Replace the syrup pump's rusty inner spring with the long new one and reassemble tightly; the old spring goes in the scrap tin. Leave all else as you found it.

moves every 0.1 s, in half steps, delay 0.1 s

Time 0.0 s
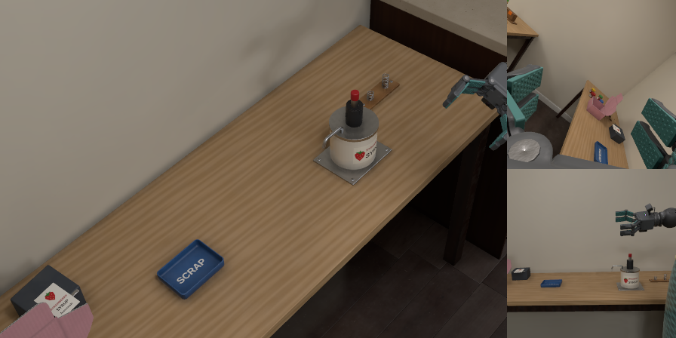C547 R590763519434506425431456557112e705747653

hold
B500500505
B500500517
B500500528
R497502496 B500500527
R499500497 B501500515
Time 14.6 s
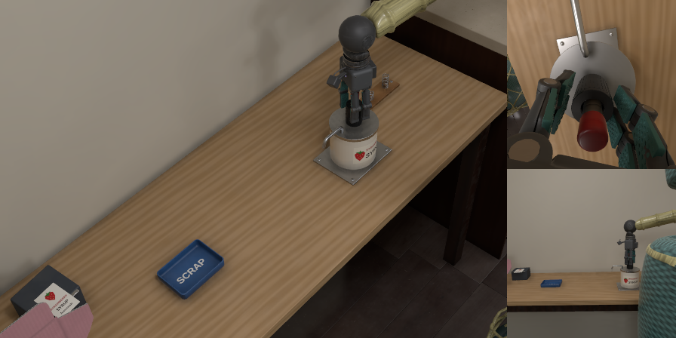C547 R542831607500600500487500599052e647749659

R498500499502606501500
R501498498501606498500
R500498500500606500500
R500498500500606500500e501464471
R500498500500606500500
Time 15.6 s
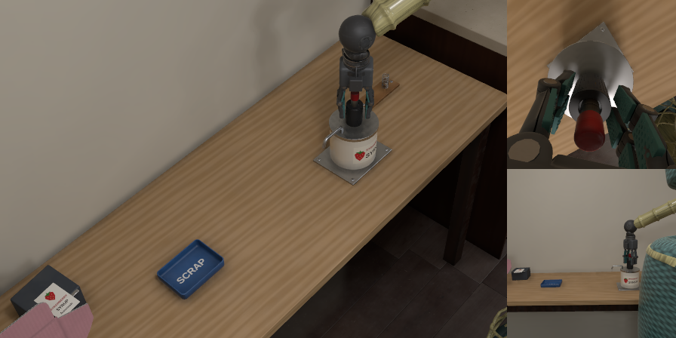C547 R542831607500600499595499470052e647726639

R500498500502596501500
R501498498500556500500
R500500500500518500500
hold
R500498500500500500479
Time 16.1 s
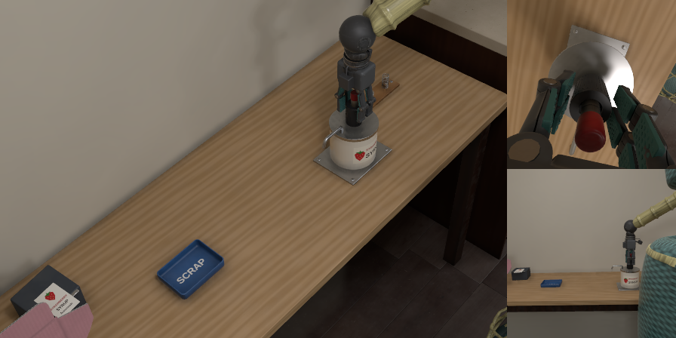C547 R542831608500600500572500431052e646720632

hold
hold
hold
hold
hold
R501500498500454500500
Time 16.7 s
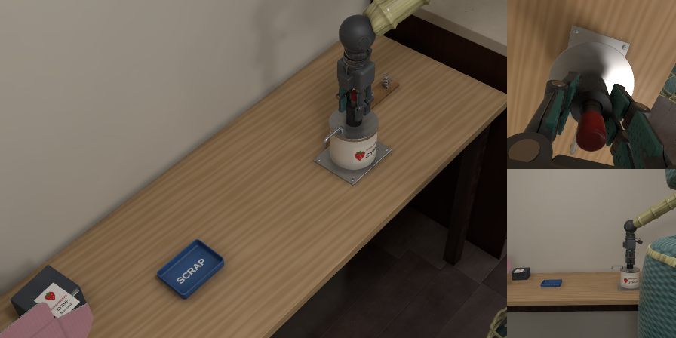C547 R542831608500600500572500430041e646720632

R501500498500410500500
R501500498500394500500
R501500498500392500500
R502500496498390499500
R502500496498390499500
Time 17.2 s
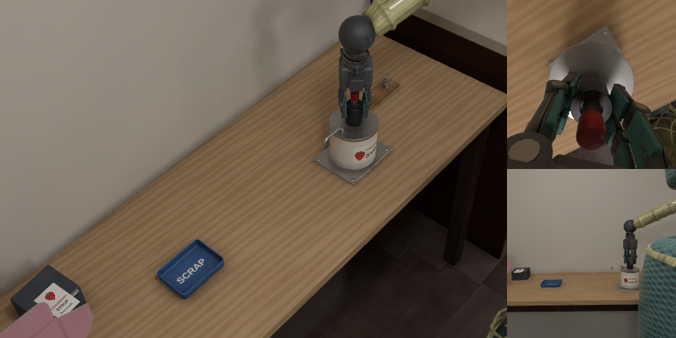C547 R541831608500600501599500516041e648732645

R502500496498394499500
R502500496498394499500
R502500496498392499500
R502500496499392497500
R504500497499392497500
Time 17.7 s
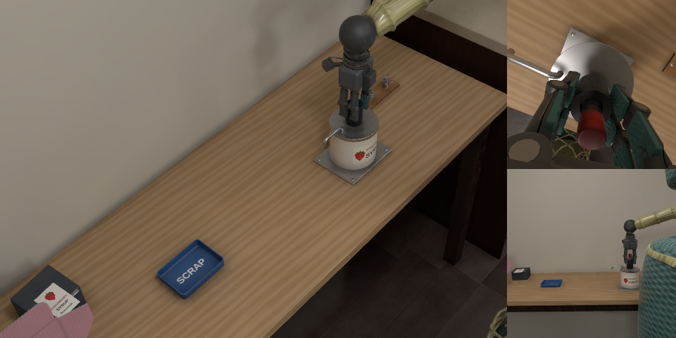C547 R541831608499600501540500592041e648744655

R504500497499392497500
R504500497499392497500
R504500497499392497500
R504500497499392497500
R503500499498392499500
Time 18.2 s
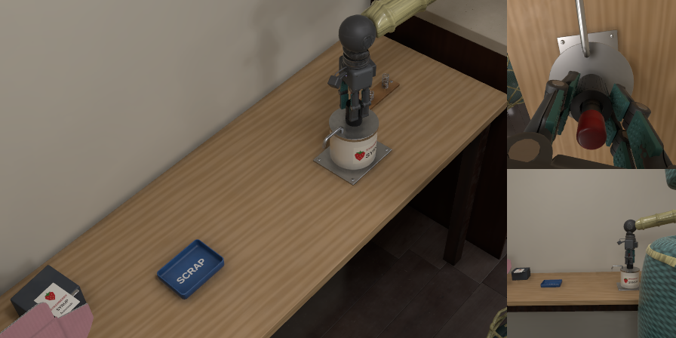C547 R541831607500600500444500583041e647754661

R503500499500394500500
R503500499501392498500
R501500498501392498500
R501500498500392500500
R501500498500394500500
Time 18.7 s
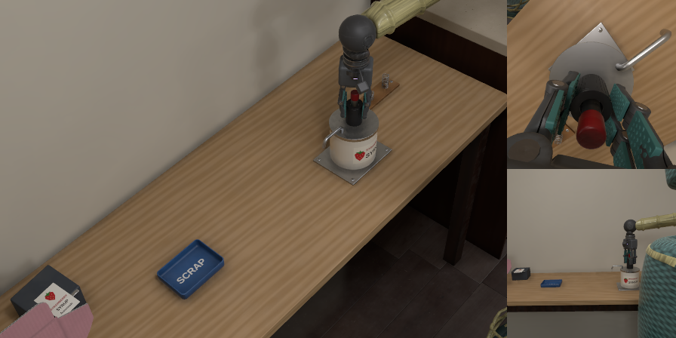C547 R542831607499600500400499497041e646762665

R501500498500394500500e494534513
R501500498500392500500
R501500498500394500500
R501500498500396500500
R501500498500398500500
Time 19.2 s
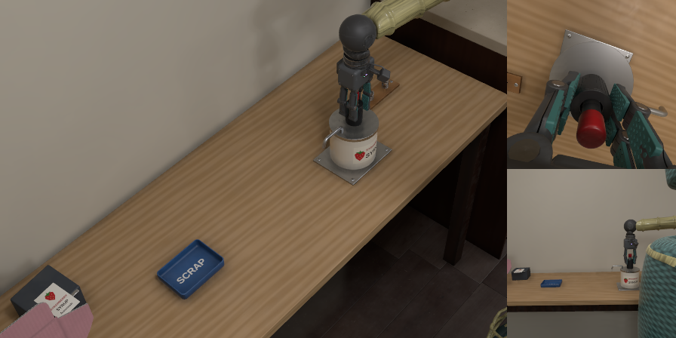C547 R542830608500600500448500414041e645769668

R499500497500398500500
R499500497500402500500
R499500497500432500500
hold
hold
